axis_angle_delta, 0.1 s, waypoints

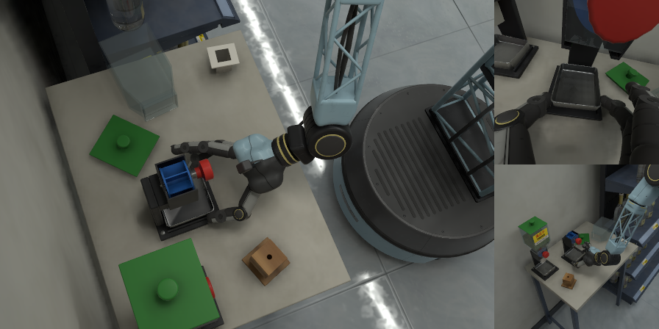R 814 -38 41, 82 -6 -56, 3 -99 14, 83, tips 0 -55 176, 30 95 176, 0 51 178, -30 95 176. Camera 926 232 1075, -19 -27 -94, -92 39 8

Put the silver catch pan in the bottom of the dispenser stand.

position: 0.3 0.1 -0.6; rotation: 1.00 0.02 -0.02 3.7; gripper: 6.8; thumb: 0.0 4.1 -0.9; index: 0.0 0.0 0.0; middle: 0.0 -6.0 -2.1
